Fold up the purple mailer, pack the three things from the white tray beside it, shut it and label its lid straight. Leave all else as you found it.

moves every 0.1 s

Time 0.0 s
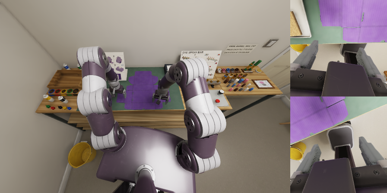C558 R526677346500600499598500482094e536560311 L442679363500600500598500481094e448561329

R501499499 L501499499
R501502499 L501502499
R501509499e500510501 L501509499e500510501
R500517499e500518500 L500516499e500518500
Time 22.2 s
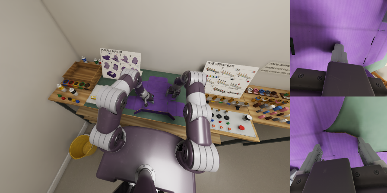C558 R559703377495600505599505485087e558592331 L517706363549587504586452483000e479592334

R484480502
R482483502
R481487502
R481491502
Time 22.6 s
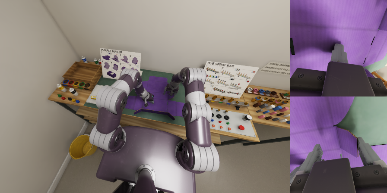C558 R552695379496600505599505485085e553586330 L517706363549587504586452483000e479592335

R482496502
R484501503500500501470
R495504504500500499500
R506506505500500497460
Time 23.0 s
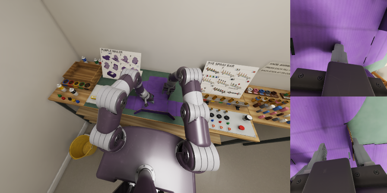C558 R547695380496600504599504485055e550587330 L517706363550587504586452483000e479592335

R514505505500500497470
R516504505499500497471
R514502503499500497500
R510501501500500498497
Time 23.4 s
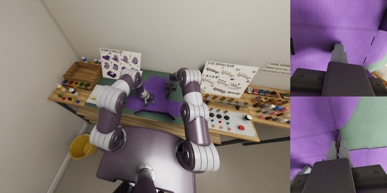C558 R552697382501600503599500485009e552590331 L517706363549587504586452483000e479592334

R505500499
hold
hold
R500500500500500500497
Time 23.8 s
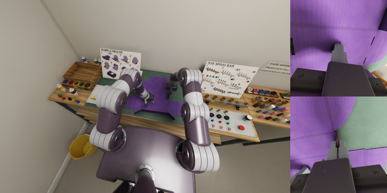C558 R554697382501600503599499485007e552590331 L517706363550587504586452483000e479592334

hold
R500500499
R499497496
R499494491
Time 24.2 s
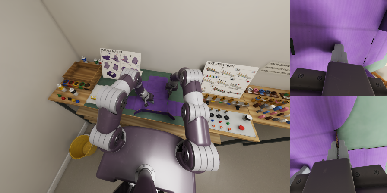C558 R553697381501600504599499485006e552589331 L517706363550587504586452483000e479592334

R498491485501500500500
R497490481
R496491477501500500500
R496492475
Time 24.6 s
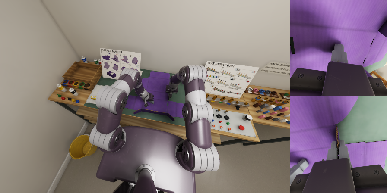C558 R552694373502600507599499485007e551581328 L517706362550587503586451483000e478592334

R495494473500500500504
R495497472
R495503473500499500500
R496509475500499500504
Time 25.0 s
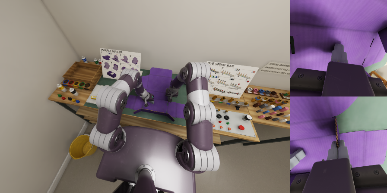C558 R551692363502600509599500485006e550574326 L517706363550587503586451483000e479593335

R496513476
R497517478498500500500
R498520483
R499522487
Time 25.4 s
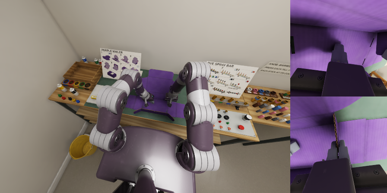C558 R550696356502600509599499485008e550573326 L517706364550587504586451483000e479593336

R499520492499500501504 L500508500
R499517494 L500509500
R500515498
R500514501 L500508500
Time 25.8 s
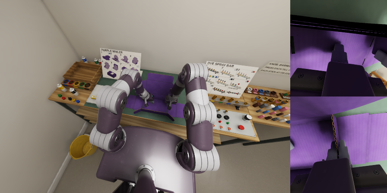C558 R549700353502600509599500485008e549576327 L517706363550586504586451483000e479593336

R501514504
R500514504
R500513504
R500514503
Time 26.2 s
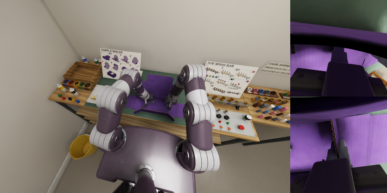C558 R550703353502600509599500485008e549579328 L517706363550587504586451483000e479593336

R500514503
R500514504
R500513504
R499512504
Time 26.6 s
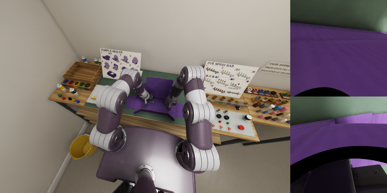C558 R550706353501600509599500485008e550582329 L517706363550587504586451483000e479593335

hold
hold
hold
R500506503
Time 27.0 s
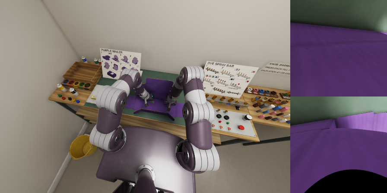C558 R549707353501600509599500485007e549583329 L517706363550587504586451483000e479593335

R500507503
R500508503
hold
R500509503
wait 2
L481498498500499500500
L460488497499499499500
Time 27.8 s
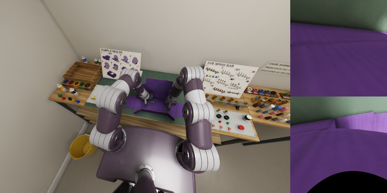C558 R549707353501600509599500485007e549583329 L514705363550586505586451484000e476592335

L448483498499499498500
L449481503500499498500
L450487511500499498500
L450493519499500498500
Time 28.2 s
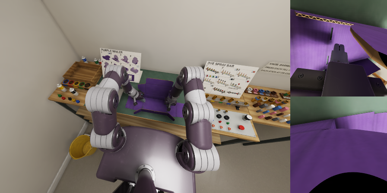C558 R550707353501600509599500485007e550583329 L493698364553585505584448485000e461585335

L451497525499500497500
L453499528500499497500
L464500536500499497500
L480500543500499497500
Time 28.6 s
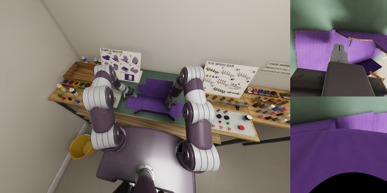C558 R550707353501600509599500485007e550582329 L475697376557582505581444486000e446590340

L501501543500499496500
L518502533501499495500
L524501504501499496500
R500508503 L521500476
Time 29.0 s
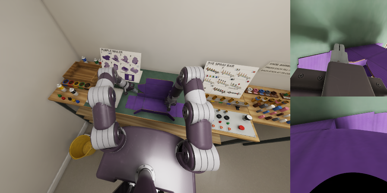C558 R550707352501600508599500485007e550582328 L478698387562578506578439487000e447597343

L515498461502499502500
L513498458503499506500
L522497464504499512500
L532496472504499515500
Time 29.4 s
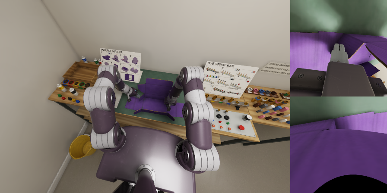C558 R550707353501600508599500485007e550583329 L486697371555583511583447485000e455587336

L540495482504499514500
L543496492504499510500
L542498507505498505500
L538499518506498501500
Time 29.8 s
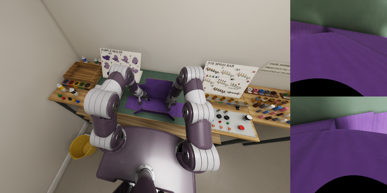C558 R549707353501600508599500485007e549583329 L503695368541590518591462485000e472581329

L523499515504498499500
hold
R501508502 L501499503
L499497499500501500500
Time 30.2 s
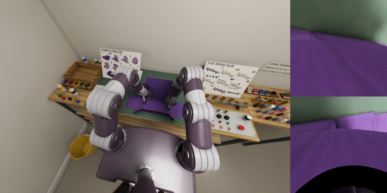C558 R549707353501600508599500485007e549583329 L509695371541589521591462485000e475583329

L494489483495502504500
L487480464490504508500
L483476455488505511500
L480477454487505512500
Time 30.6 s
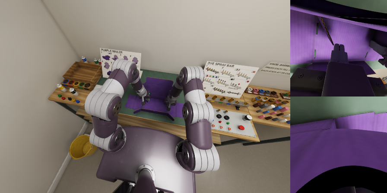C558 R549707353501600508599500485007e549583329 L504688359533594510594469484000e476571327

L475483454486504512500
R501509502 L470489452485504512500
L466495452486503511500
L465501454487502510500
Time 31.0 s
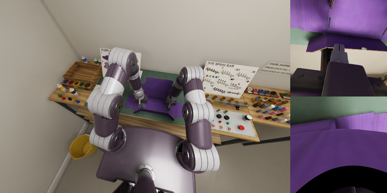C558 R549707353501600508599500485007e549583329 L493683340517598491597482484000e476560327

L468513459488502508500e496507512
L473524466490502506500e498520519
L484538481494501504500e502535523
L492546496
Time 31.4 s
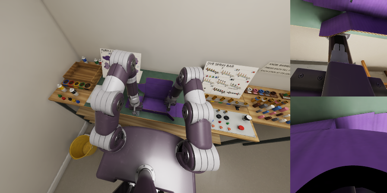C558 R549707353501600508599500485007e549583329 L482693326508597478598488484000e476568333

R501508502 L488537515500500501500
L482521532503500500500
L486508545505499499500
L496502551507499499500
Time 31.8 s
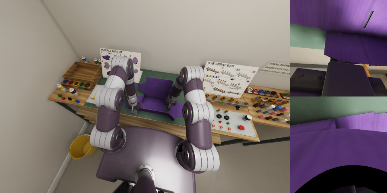C558 R549707353501600508599500485007e549582329 L477703337509598480598488484000e470578341

L514499548507499499500
L531499539507499499500
L547499523504500500500
R499508502499498499504 L555500504499501500500
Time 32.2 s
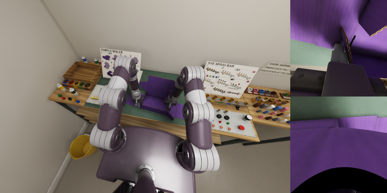C558 R550707353501600509599500484009e550582329 L487703353509599488598489484000e477580341

L550500486492501501500
R501500501500500500504 L496500500500500500500
R502500501500500500504
R499500501500500500504
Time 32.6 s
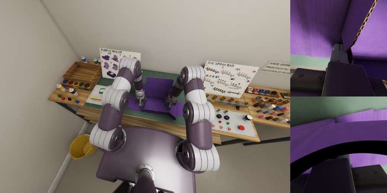C558 R550706353501600509599500484007e549582328 L490703352508599486598489484000e478580340

hold
hold
R500501499501500500500
hold
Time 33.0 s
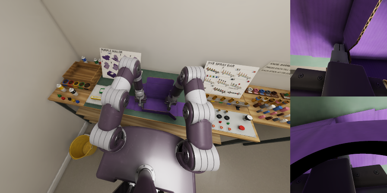C558 R550706353502600509599500484007e550582328 L490703352509599486598489483000e479580340

hold
R499501499
R500504499
R500506499
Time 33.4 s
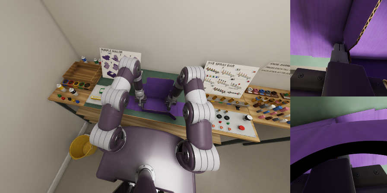C558 R550707353502600509599500484007e550582328 L490703352509599486598489483000e479580340

hold
R500507498
R500508498
hold
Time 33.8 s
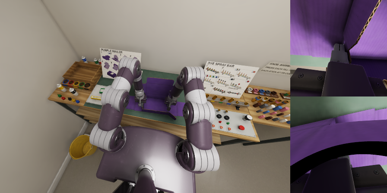C558 R550707354502600509599500484007e550583328 L490703352509599486598489483000e479580341

hold
L516498498499498501500
L530498494498497501500
L534498486493498502500
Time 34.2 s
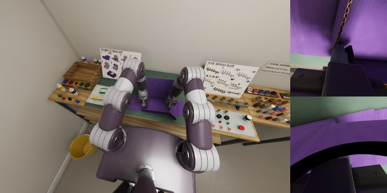C558 R551707354502600509599500484007e550583328 L497703351508599485598490486000e484581339

L529499481489500502500
L517499487492500501500
L506499494
R499507499 L501499499499500499500
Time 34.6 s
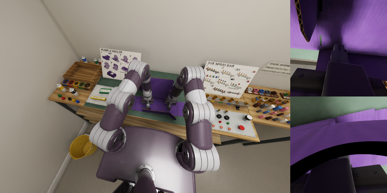C558 R550707354502600509599500484007e550583328 L504703346506597475599490487000e490583338

L497499502501500499500
L482498513507500499500
L464495523512499499500
L451494523512499500500
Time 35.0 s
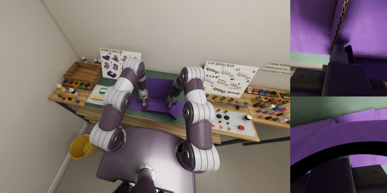C558 R550707354502600509599500484007e549583329 L494701352508599486599490487000e484580339

L445494518509499502500
L442496514506500503500
L442497513505500504500
L441498512505500504500
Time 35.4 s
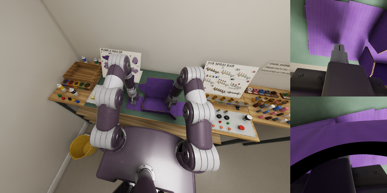C558 R550707354502600509599500484007e550583328 L470700358504600495599495487000e468576341

L443499512505500504500
L452508510504500504500
L465516508503500504500
L481513504
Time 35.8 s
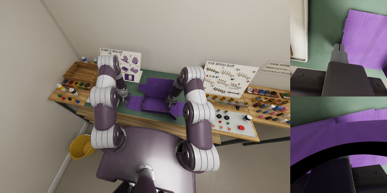C558 R551707354502600509599499484007e550583328 L454703362501600500599499487000e454579343

R500507498
L499500500
hold
hold
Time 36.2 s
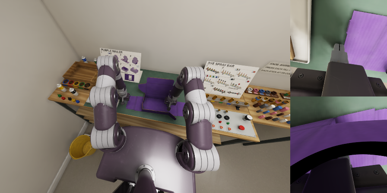C558 R550707354502600509599500484007e550583328 L452704362500600500599500486000e453580343

hold
hold
L500500501
hold
hold
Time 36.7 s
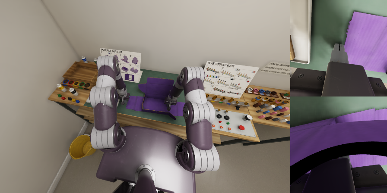C558 R550707354502600509599500484007e550583328 L452704362500600500599500487000e453580344

hold
L500500499
L498501500
L496502501
L495502501500499500500
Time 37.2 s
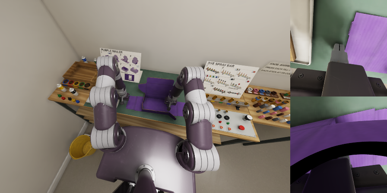C558 R550707354502600509599500484007e550583328 L451705362500600500599500487000e452581344

L497503500
L500505500
L501506500
L501505499
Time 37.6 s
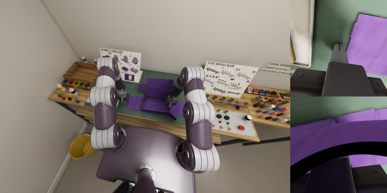C558 R550707354502600509599500484007e550583328 L450707363500600500599500487000e452583345

L500499499
hold
hold
hold
hold
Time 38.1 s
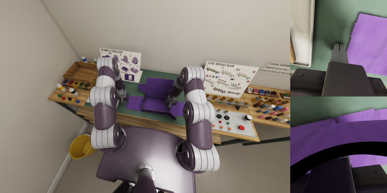C558 R550707354502600509599500484007e550583328 L450707363500600500599500487000e452583344

hold
L503500499
R500508498 L506500499
L509500499
L509499499
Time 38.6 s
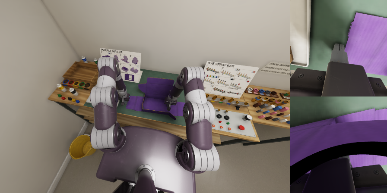C558 R551707354502600509599500484007e550583328 L452707363500600500599500487000e453583345

L506497499
L504494499
L505488499
L507483499
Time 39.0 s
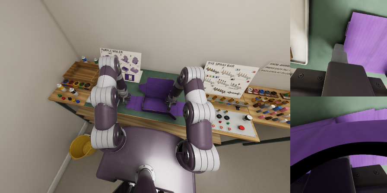C558 R551707354502600509599499484007e551583328 L453704362499600500599501487000e455580344

L509480498
L512479498
L515481498
L514483498
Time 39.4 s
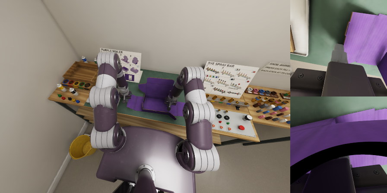C558 R551707354502600509599499484007e550583329 L457696362499600500599501487000e458573340

L501487500
L486495502
L479518503
R500507498 L481538502
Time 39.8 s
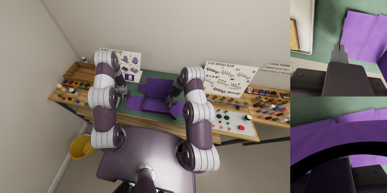C558 R550707354502600509599500484007e550583329 L453696362499600500599501487000e454573340

L489531501
hold
L501500499
hold
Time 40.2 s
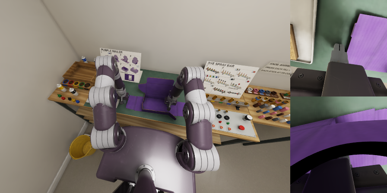C558 R550707354502600509599500484007e550583328 L450704363500600500599500487000e452580343

hold
R500508498
L501502499499500497500
L503504499498500491500
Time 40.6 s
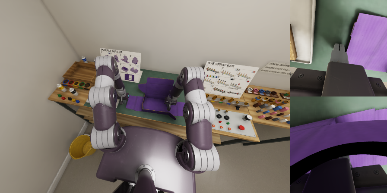C558 R550707354502600509599500484007e550583328 L450705362503600499599497487000e451580343

L505505500498500486500
L508497500499500485500
L511488499499500485500
R500507498 L513483499498500484500
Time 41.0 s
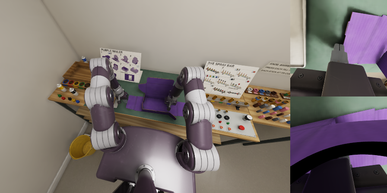C558 R551707354502600509599499484007e550583328 L454702362524597497596476488000e445582342

L514484498498500482500
L517485498498500482500
R500508498 L521486496498500483500
L521488497498500484500
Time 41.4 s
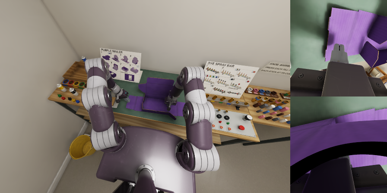C558 R551707354502600509599500484007e550583328 L461696361547588494587453489000e440581340

L519490497498500485500
L517494497498500489500
L516500497
L512510497500500500500
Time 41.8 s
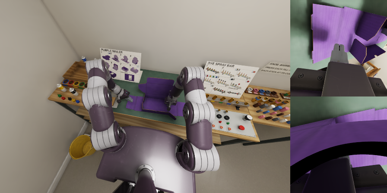C558 R551707354502600509599500484007e550583328 L468695360558581492581442490000e440584341

L508518498501500503500
L506522498501500504500
L505521498501500504500
R500507498 L503513499500500503500
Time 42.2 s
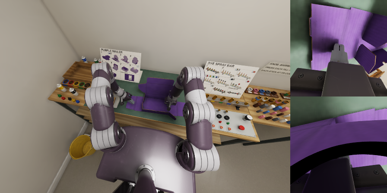C558 R551707354502600509599500484007e550583328 L470704360553584493584446489000e443589343

hold
L503494499
L507487499
L509483499
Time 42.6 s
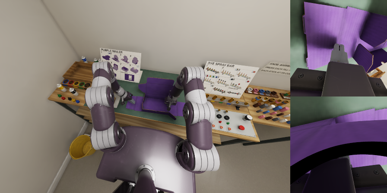C558 R551707354502600509599500484007e550583328 L472701360553585493584447489000e445588343

L509482498500500500510
L511480498
L512479498500500499540
L515480496498501498540
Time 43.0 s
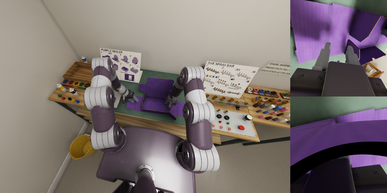C558 R550707354502600509599500484007e550583328 L476693359553584493584446489050e448580340

L518482493495503498521
L522486490493504499500
L525490488492505499497
L527495486492505500500
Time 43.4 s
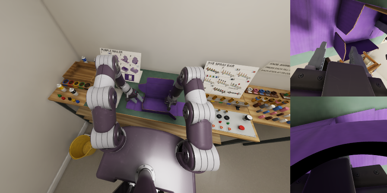C558 R550707354502600509599500484007e550583328 L486688355554582481582444490056e454576340

L528499487493505502500
L528501488494504506500
L527502490496504510500
L518501494498503508500
